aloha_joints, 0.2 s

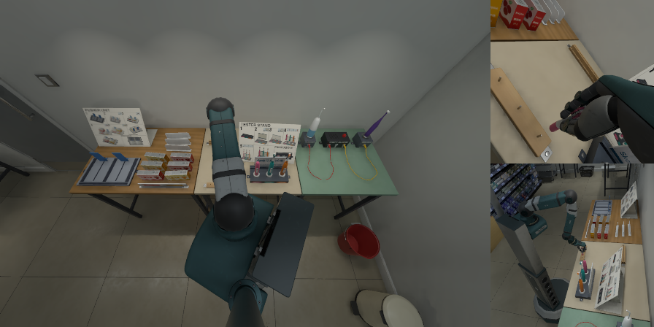R joints 54 73 126 -57 -6, 285 -291 108, -4 -4 -100, 65 -76 0, 0, tips 15 40 124, 24 55 126, 6 50 125. Torso joints 937. Base. Head -64 57. Camera -29 111 1055, 24 -48 -84, -90 -44 0
[0.945, 1.273, 2.203, -0.987, -0.103, 0.00, 0.015, 0.040, 0.124, 0.024, 0.055, 0.126, 0.006, 0.050, 0.125, 0.937, 0.000, 0.000, 0.000, -1.114, 1.002]

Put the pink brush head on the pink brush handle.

[0.941, 1.156, 2.201, -0.859, -0.099, 0.00, 0.016, 0.043, 0.123, 0.023, 0.052, 0.125, 0.006, 0.049, 0.124, 0.937, 0.000, 0.000, 0.000, -1.113, 1.002]
